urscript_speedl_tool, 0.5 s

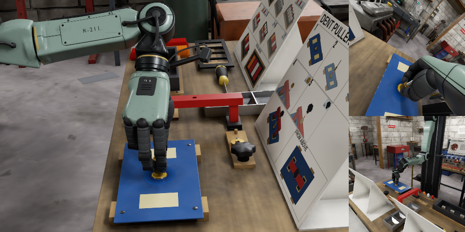R -55 478 908, 0 100 0, -21 -1 -98, 14, tips 20 38 149, 31 71 150, 8 71 149, -14 52 67. Camera 534, -2 39 92, 100 5 0

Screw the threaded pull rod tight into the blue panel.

speedl(in_tool([0.001, 0.000, 0.001, 0.00, -0.01, -1.51]), a=5)
rq_move(203)
set_thumb([0.001, -0.011, -0.001])
set_index([0.001, 0.012, 0.000])
set_middle([0.000, 0.014, 0.000])
set_ring([0.000, -0.007, 0.018])
